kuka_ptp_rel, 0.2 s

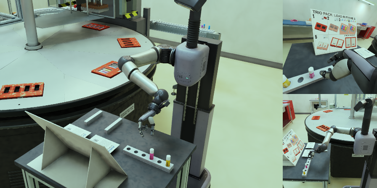R joints 92 25 75 102 34 75 -29, 583 34 998, 46 45 -77, 70 -71 0, 18, tips 12 18 104, 13 61 105, 5 37 62, -8 34 55. Torso joints 825. Base. Camera 1545 567 1791, -76 -45 -47, -52 85 3

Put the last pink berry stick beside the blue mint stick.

PTP_REL {A1 -1.52, A2 -4.74, A3 -0.34, A4 -6.50, A5 0.37, A6 -1.46, A7 -0.79}
GRIP(17.9)
